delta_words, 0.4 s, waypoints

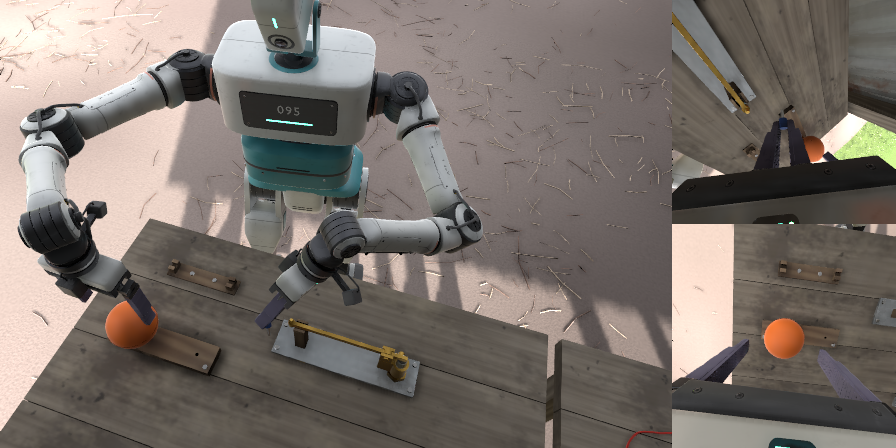R -389 792 365, 0 100 0, 95 0 -32, 128. L -103 801 349, -53 83 -20, -47 -48 -74, 14. Base. Camera 972, 3 81 58, 100 -4 0

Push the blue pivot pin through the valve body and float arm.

R right 0 L right 100 up 4 away 12 tipnear 18 cw 15 tipright 10 close 14 B500500500
